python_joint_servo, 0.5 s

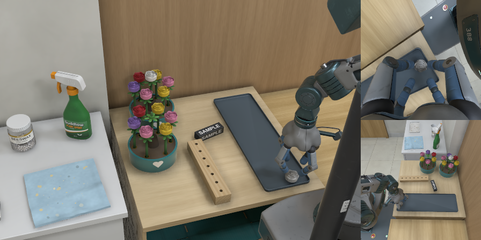R joints 58 -102 -7 146 0 40 -60, 306 9 72, 0 0 -100, -23 97 0, 50, tips 0 -34 157, 34 0 157, 0 34 157, -34 0 157. Torso joints 532. Base. Camera -561 643 1059, 74 -24 -63, -29 -96 2
arm.servo_j([1.015, -1.776, -0.120, 2.557, 0.002, 0.702, -1.040])
arm.gripper.move(0.050)
arm.move_thumb(0.000, -0.034, 0.157)
arm.move_index(0.034, 0.000, 0.157)
arm.move_middle(0.000, 0.034, 0.157)
arm.move_ring(-0.034, 0.000, 0.157)
torso.move(0.532)
base.move(0.000, 0.000, 0.000)

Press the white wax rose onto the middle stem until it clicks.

arm.servo_j([1.045, -1.795, 0.014, 2.556, -0.002, 0.575, -0.944])
arm.move_thumb(0.000, -0.035, 0.157)
arm.move_index(0.035, 0.000, 0.158)
arm.move_middle(0.000, 0.034, 0.158)
arm.move_ring(-0.035, 0.000, 0.158)
